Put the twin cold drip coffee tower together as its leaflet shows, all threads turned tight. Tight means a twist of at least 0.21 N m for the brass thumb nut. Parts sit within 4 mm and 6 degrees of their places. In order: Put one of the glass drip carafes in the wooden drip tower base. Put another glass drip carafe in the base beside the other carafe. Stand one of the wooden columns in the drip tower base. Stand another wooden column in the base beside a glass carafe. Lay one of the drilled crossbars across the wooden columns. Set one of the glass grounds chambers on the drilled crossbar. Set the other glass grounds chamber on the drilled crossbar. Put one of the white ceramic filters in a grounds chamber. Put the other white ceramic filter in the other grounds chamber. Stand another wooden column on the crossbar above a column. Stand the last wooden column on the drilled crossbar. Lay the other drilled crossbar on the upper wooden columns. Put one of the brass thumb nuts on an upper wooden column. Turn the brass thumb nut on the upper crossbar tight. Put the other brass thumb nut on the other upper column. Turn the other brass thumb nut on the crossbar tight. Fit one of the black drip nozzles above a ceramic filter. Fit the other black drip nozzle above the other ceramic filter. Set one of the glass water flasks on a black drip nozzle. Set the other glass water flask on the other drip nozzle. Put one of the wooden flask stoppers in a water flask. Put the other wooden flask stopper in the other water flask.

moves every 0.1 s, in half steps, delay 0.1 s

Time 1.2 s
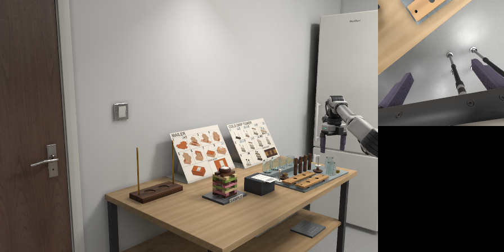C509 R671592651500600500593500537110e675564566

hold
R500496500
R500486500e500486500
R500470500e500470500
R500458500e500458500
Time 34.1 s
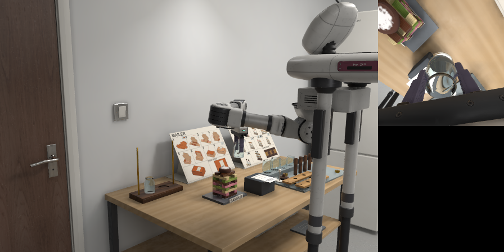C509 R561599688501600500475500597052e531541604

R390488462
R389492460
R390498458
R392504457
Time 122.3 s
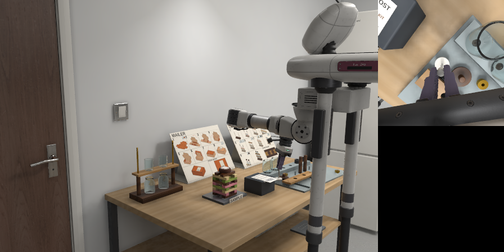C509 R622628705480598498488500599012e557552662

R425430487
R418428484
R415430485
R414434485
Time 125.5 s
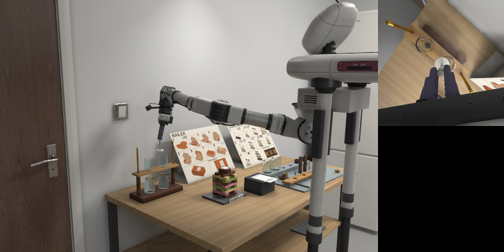C509 R462581673480598498488500599012e532538607

hold
hold
hold
R489500491
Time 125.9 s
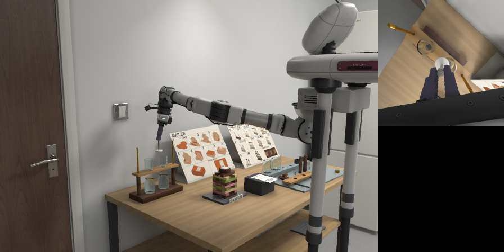C509 R461581673480598498488500599012e532538607

R476502480
R461506463
R451510455
R456518459
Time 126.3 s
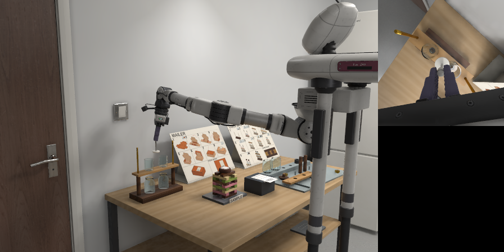C509 R457582669480598498488499599012e532538607

R469526470
R483526484
R493520495
R500516500
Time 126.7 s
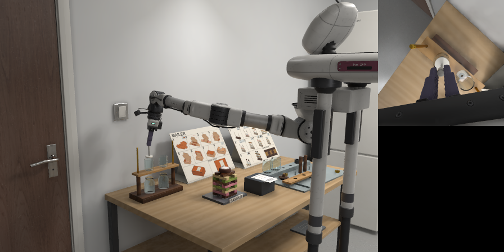C509 R450586662480598498488499599012e531541607

R500516500
R500524500
R500532500
R500538500
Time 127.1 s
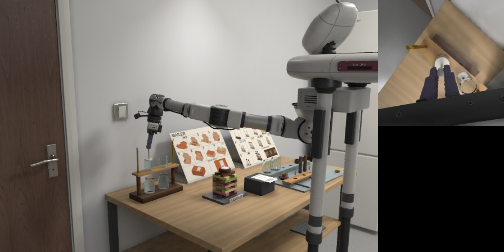C509 R450590662480598498488499599012e531543606

R500538500
R500534500
R500528500
R500520500
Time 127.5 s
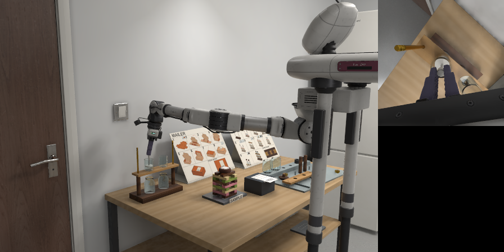C509 R450598662480598498488499599012e530547605

R500514500
hold
hold
R500502500500500500513
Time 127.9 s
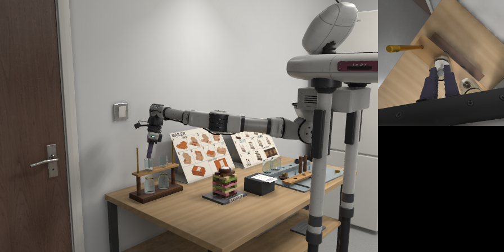C509 R450601662480598498488499599012e530548604

hold
hold
hold
hold
hold
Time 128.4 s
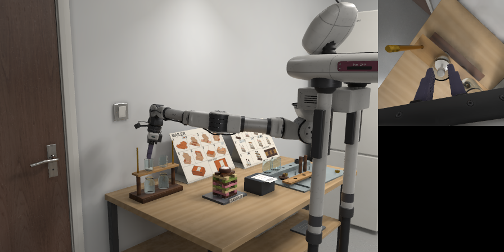C509 R450601662480598498488500599025e530548604

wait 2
R500482500
R502464501
R506460502500502500500
R515470506500504500500
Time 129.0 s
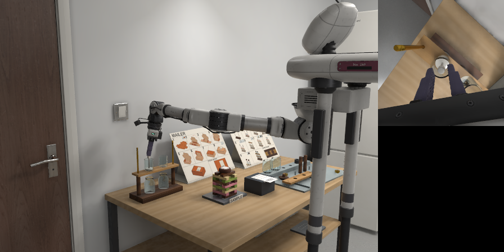C509 R450597662480598498488499599025e530547605

R540482518500510500500
R568492530500516500500e499498454
R594498540499522502500e499500448
R609502546499524502500e499502454
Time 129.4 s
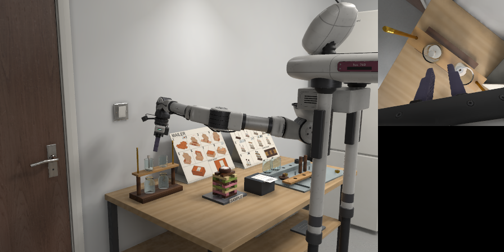C509 R460593667479598500497499600025e530544599

R615504551499526502500e501498466
R615506551501528503500
R615508551502528501500
R616506549500526500503
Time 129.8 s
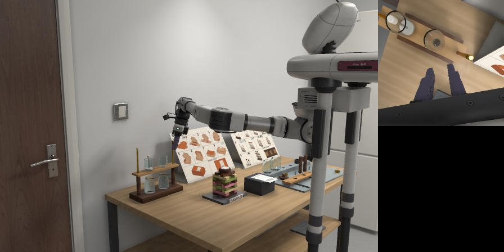C509 R484594678476597504517500599025e530544591

R617506552500526500500
R617508552501528503500
R615508551501528503500
R615508551502528501500
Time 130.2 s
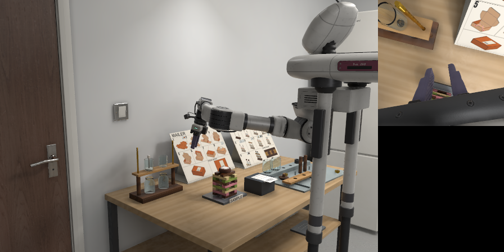C509 R508595689475596510536500593028e531543593

R615506551502526501500e500506539
R616508549502526501500
R616508549500528500500
R615508551500528500500
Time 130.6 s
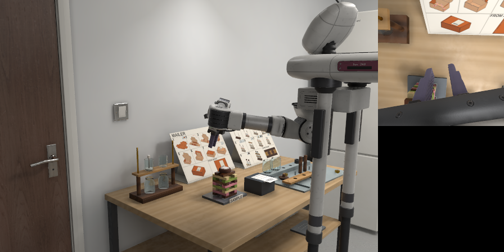C509 R532596700477596515553499585028e530543600

R617508552501528503500
R617508552503526503500
R616508549502526501500
R616508549502528501500e521506577
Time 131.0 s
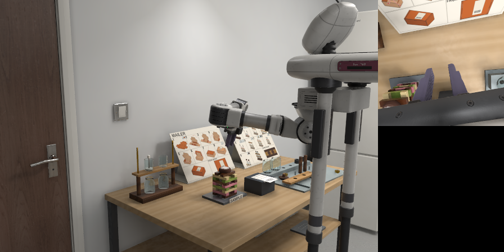C509 R557598711478595521569500573028e532542614

R612508549502526501500e524508579
R610510549502526501500e529506578
R610512549502526501500e533506578
R614516550504526500500e539514580
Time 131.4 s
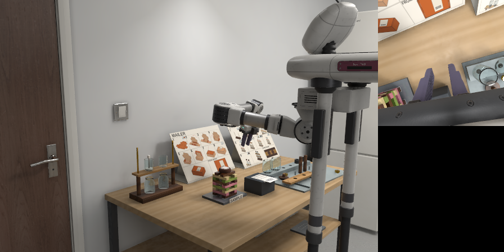C509 R580600722482595525582500558028e537543631

R615518553504526500500
R615520553502528501500
R615520551502528501500
R615518551504528501500
